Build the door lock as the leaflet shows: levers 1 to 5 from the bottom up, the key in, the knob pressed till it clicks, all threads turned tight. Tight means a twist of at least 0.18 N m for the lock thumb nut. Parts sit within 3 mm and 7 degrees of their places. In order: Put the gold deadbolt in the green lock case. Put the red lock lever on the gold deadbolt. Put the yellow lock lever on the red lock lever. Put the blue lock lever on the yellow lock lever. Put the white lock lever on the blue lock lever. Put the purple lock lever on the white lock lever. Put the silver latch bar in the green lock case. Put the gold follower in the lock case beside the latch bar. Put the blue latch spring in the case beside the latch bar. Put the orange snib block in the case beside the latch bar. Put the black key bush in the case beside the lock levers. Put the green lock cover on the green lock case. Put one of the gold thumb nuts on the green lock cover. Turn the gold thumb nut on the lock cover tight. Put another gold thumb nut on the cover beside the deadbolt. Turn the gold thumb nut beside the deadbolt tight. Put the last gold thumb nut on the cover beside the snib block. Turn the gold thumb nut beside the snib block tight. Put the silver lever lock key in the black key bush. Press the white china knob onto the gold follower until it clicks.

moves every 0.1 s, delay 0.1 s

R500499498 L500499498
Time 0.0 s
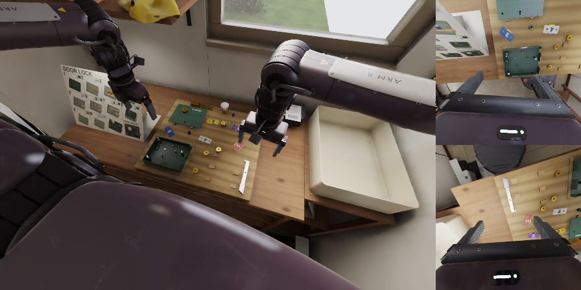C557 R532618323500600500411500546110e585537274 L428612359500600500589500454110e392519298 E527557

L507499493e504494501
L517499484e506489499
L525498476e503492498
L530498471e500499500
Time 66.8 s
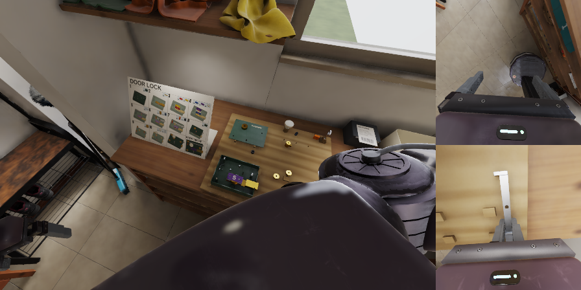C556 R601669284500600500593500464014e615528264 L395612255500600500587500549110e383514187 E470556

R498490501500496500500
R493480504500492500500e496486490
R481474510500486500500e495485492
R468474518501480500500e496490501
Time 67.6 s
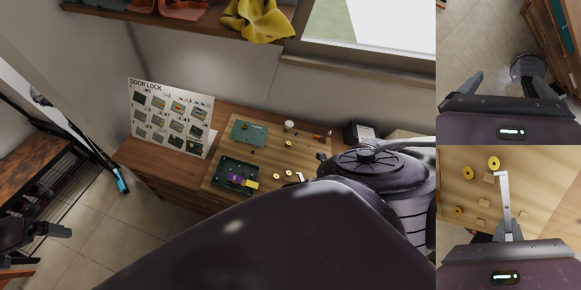C556 R579656299500600500599500517014e615527270 L395612255500600500587500549110e383514187 E470556

R456498527500470500500e501529539
R456499527500469500500e497534542
R456499527501469501500
R456499528501470501500
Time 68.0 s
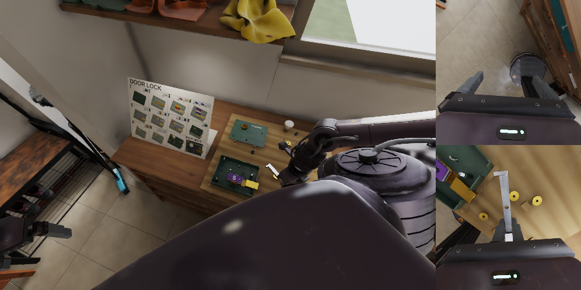C556 R560656311500600500580500560014e614541288 L395612255500600500587500549110e383514187 E470556

R456499527500472500500
R456499527500474500500
R457499526501476500500
R460500524501479500500
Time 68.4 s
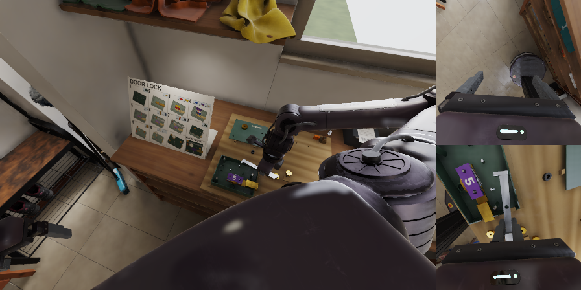C556 R541656324500600500549500587014e605556306 L395612255500600500587500549110e383514187 E470556

R472505517500486500500
R485510508500493500500
R495507502
hold
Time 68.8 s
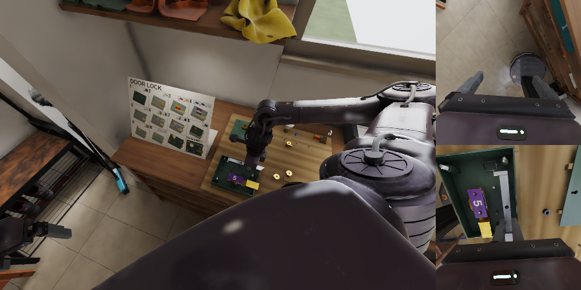C556 R533660329501600500536500593014e599562313 L395612254500600500587500549110e384514186 E470556

R501498499500500501500
hold
R500499499
hold
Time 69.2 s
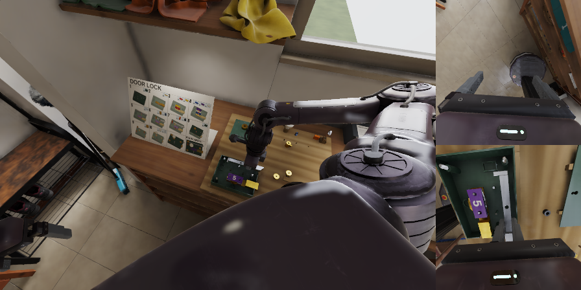C556 R533660329500600500536500593014e599562313 L395612255500600500587500549110e384514187 E470556

hold
R500499499496500502500
R500500498491500503500
R500500499490500503500
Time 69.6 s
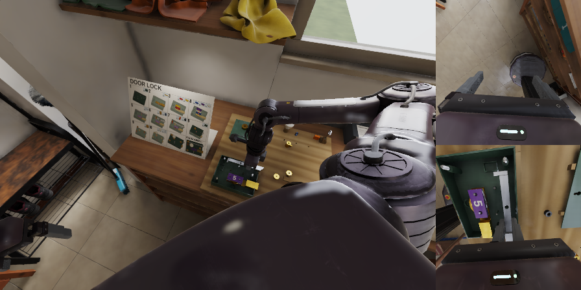C556 R533660329498600493536507593014e599562313 L395612255500600500587500549110e384514187 E470556

R499500499492500503500
R499501499496500502500
R500503499
R501502500
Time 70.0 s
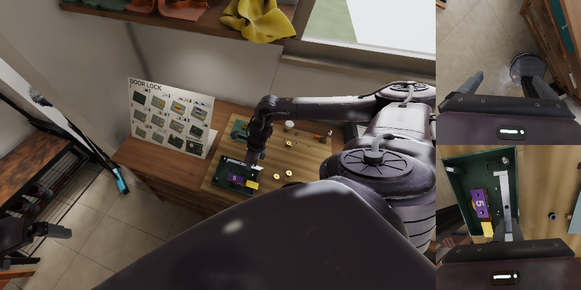C556 R532661329495599485535515592014e598562313 L395612255500600500587500549110e384514186 E470556

R502500501501500500500
R501501500508500497500
R500502499514500495500
R500502499511499497500
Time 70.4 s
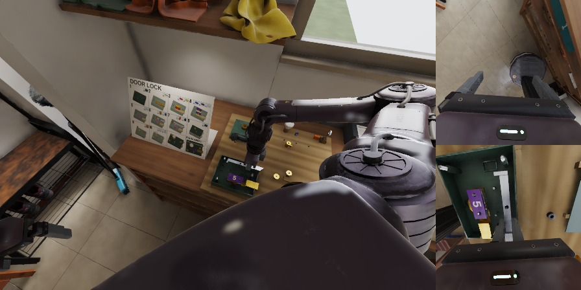C556 R533662330499600496536504593014e598563313 L395612255500600500587500549110e384514186 E470556

R500503498
R500504499
R500504499
hold
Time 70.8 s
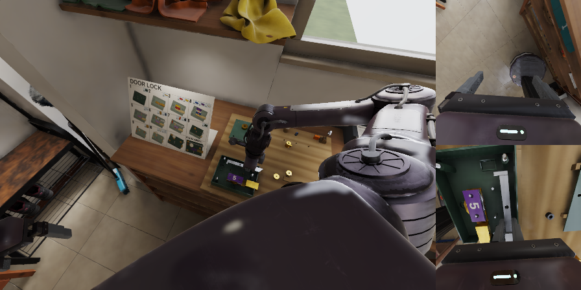C556 R532664329500600500535500594014e598564313 L395612255500600500587500549110e384514186 E470556

hold
hold
R501505499
R501511499
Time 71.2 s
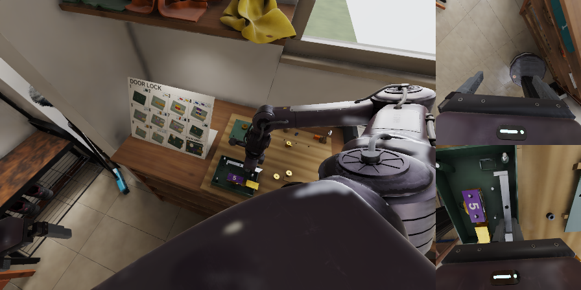C556 R532666329500600500535500594014e598564314 L395612255500600500587500549110e384514187 E470556

R500509499
R500505499500500499510
R500502499500500500504
hold
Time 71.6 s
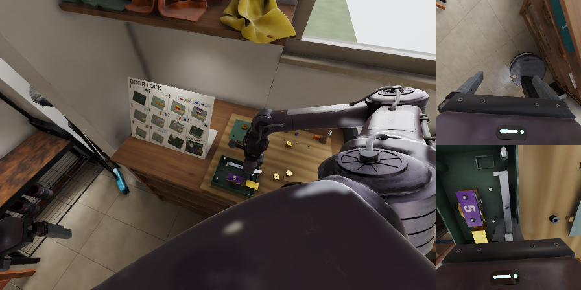C556 R532669330500600500535500594014e597566314 L395612255500600500587500549110e384514187 E470556

hold
R501499501
R501492500
R502483500500501500516
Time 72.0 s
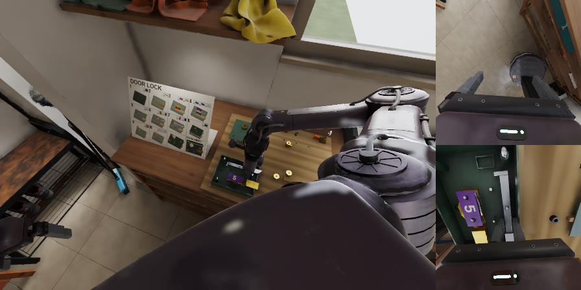C556 R532667329500600500535500594017e597565314 L395612255500600500587500549110e384514187 E470556

R505473502501503500500
R512468507501505500500
R526477518501512499500
R539492523500519500500
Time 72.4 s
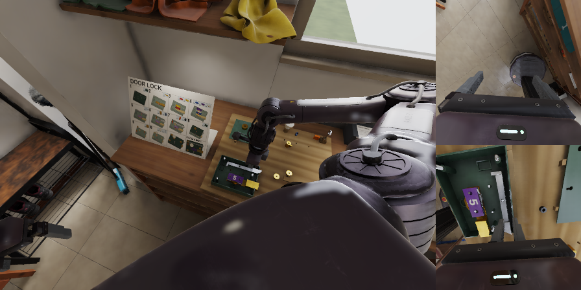C556 R538657333500600500544500590032e602559310 L395612255500600500587500549110e384514187 E470556

R545499527500524500500
R546500528500527500500
R544499527500528500500
R544499526500529500500
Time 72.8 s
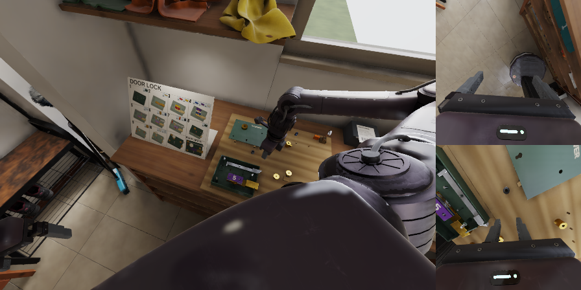C556 R558657345500600500576500565034e607552303 L395612255500600500587500549110e383514187 E470556

R543499527500529500500
R543499527501527500500
R543500526501525500500
R541502524500522500500
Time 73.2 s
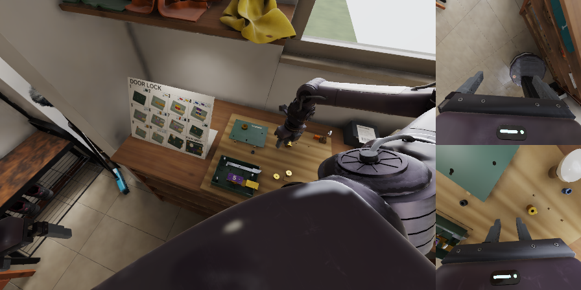C556 R578657357499600500596501528034e609550301 L395612255500600500587500549110e383514187 E470556

R529506517500515499500
R517509510500508499500
R507506503501504500500
hold
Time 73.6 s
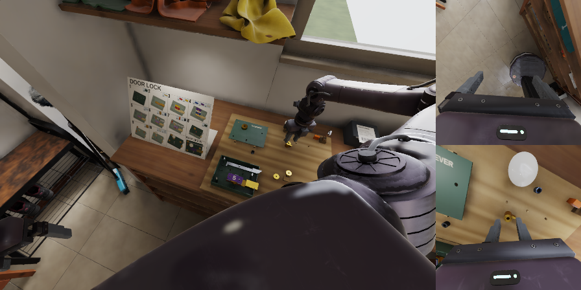C556 R587660362499600500599501512034e607552302 L395612255500600500587500549110e383514186 E470556

hold
R499499499
R499500499
R498505499
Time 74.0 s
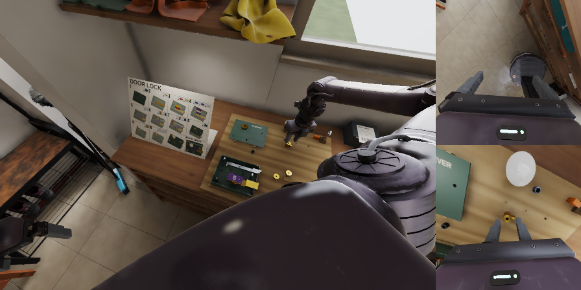C556 R587660363500600500599500512034e608552302 L395612255500600500587500549110e383514187 E470556

R497510499500499500500
R498513499
R500513499
R500509499
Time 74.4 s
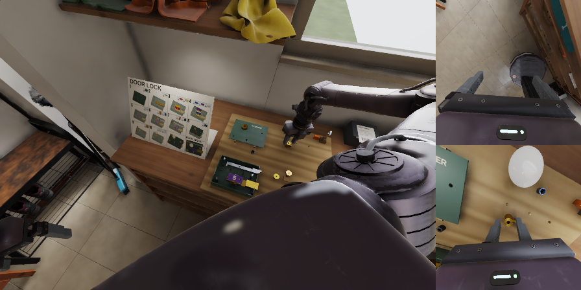C556 R586666363500600500599500513034e606554304 L395612255500600500587500549110e383514187 E470556

R500504499500500500476
R499501499
hold
hold
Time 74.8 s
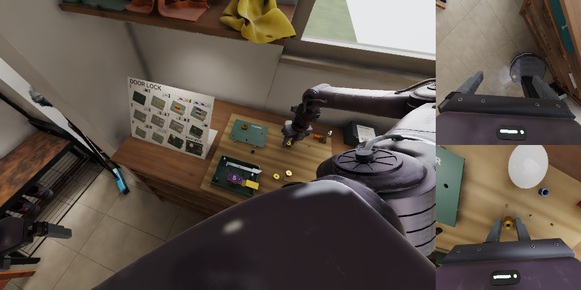C556 R586667363500600500599500513019e606555305 L395612255500600500587500549110e383514187 E470556

hold
hold
R500497498500499500500
R497489497500495499500
R492481495500489500500
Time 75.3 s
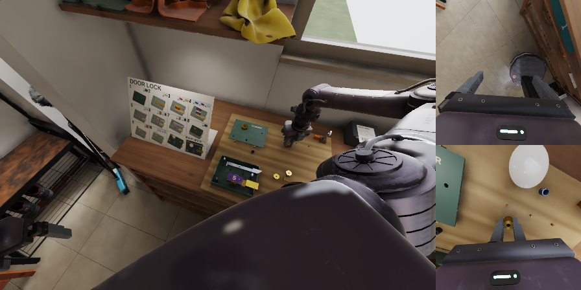C556 R586666362500600500599500515019e606554304 L395612255500600500587500549110e383514186 E470556

R479477489500480500500
R466476483500471500500
R460482480500466500500
R459490480500465500500
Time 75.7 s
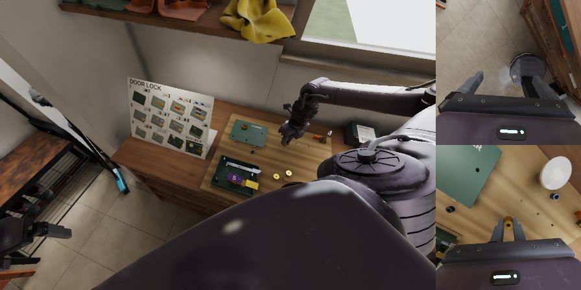C556 R575657358500600500588500548019e608551302 L395612255500600500587500549110e383514187 E470556

R460495480500464500500
R462497481500464500500
R463499481500464500500
R463499481500464500500
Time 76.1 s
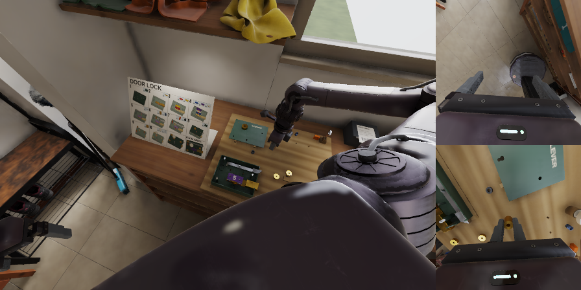C556 R557655350500600500549499587019e606554305 L395612255500600500587500549110e383514187 E470556

R463499481499464500500
R463499482499464500500
R463500482500464501500
R462500481500464501500
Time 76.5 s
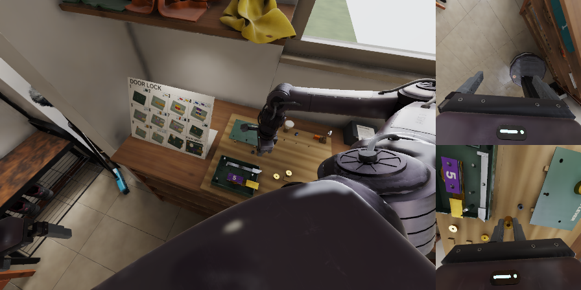C556 R541655342500600500495500600019e601560311 L395612255500600500587500549110e383514187 E470556

R459499479500464500500e475516521
R457499478500465500500e470516523
R457503479500468500500e467513524
R461508480500473500500e465509523
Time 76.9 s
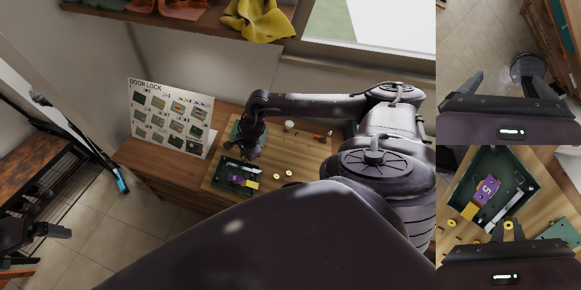C556 R522656334500600500443500582019e589567321 L395612255500600500587500549110e384514187 E470556

R476512488500484500500e476505515
R492516495500494500500
R501511498
R502503499500500501500
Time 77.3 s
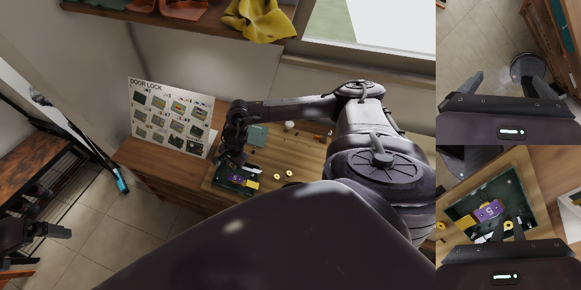C556 R514662329501600500427501568019e583569324 L395612255500600500587500549110e384514186 E470556

hold
hold
R500502500
R500505500
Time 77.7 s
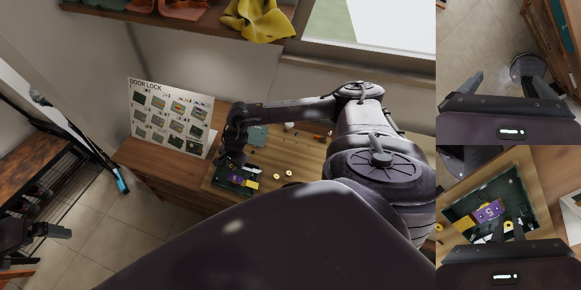C556 R513662330500600500427500569019e583569324 L395612255500600500587500549110e384514186 E470556

R500506499
R500505499
R501503499
hold
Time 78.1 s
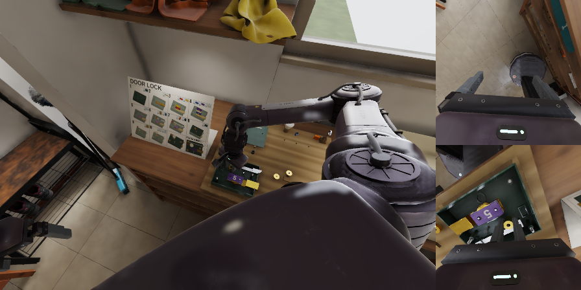C556 R513665330500600500427500569019e582570324 L395612255500600500587500549110e384514186 E470556

hold
hold
R500502499
R500505499500500500510
hold
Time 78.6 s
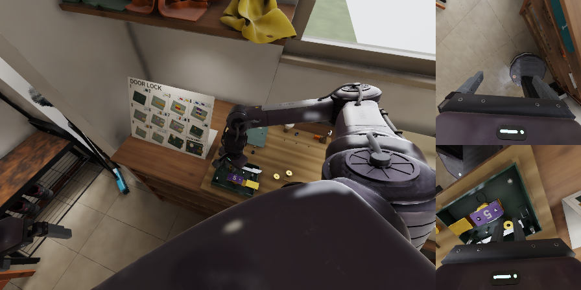C556 R513666329500600500427500569019e582571324 L395612255500600500587500549110e384514186 E470556

hold
R501500499
R501498499
R501492499
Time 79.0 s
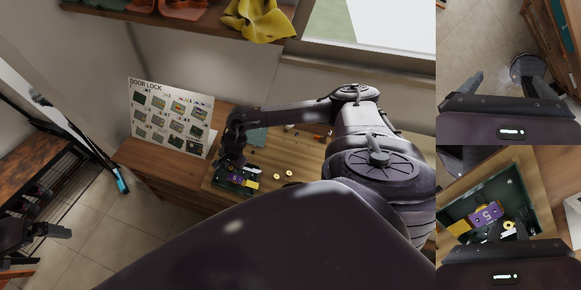C556 R513666329500600500427500569029e582571324 L395612255500600500587500549110e384514186 E470556

R502483500501500500496
R508475504501503500500
R517471509500507500500e515482495
R530476516499511500500e522476490
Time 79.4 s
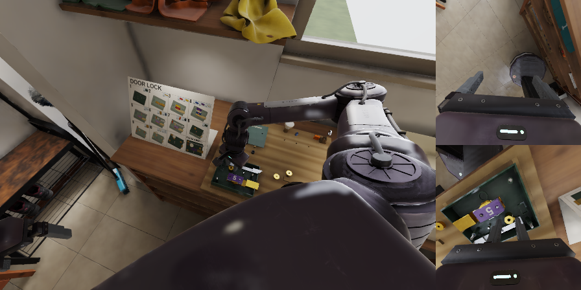C556 R516658331500600500430500571025e587566323 L395612255500600500587500549110e384514186 E470556

R539485522500513500500
R543493524500515500500
R545497525500517500500
R545498526500518500500
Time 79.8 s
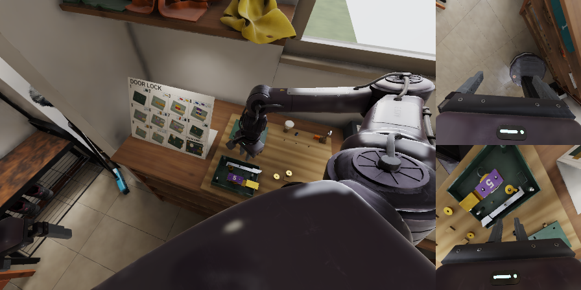C556 R533652340500600500446500584025e598558314 L395612255500600500587500549110e383514187 E470556

R544499525500518500500
R545500524500518500500
R544499525500519500500
R544499525500519499500
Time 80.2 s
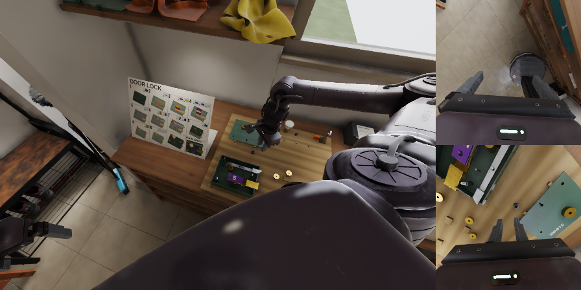C556 R553652352500600500472500596025e605554307 L395612255500600500587500549110e383514187 E470556

R544499525501519499500
R544499525501519500500
R544499524500518500500
R544499524500517500500
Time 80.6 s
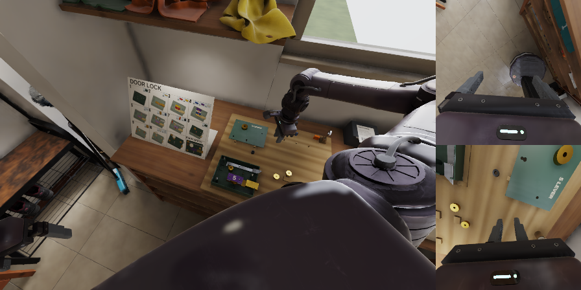C556 R573652363500600500501500600025e606553304 L395612255500600500587500549110e383514187 E470556

R543499525501517500500
R544499525501516499500
R543501523500513499500
R536509520500510500500
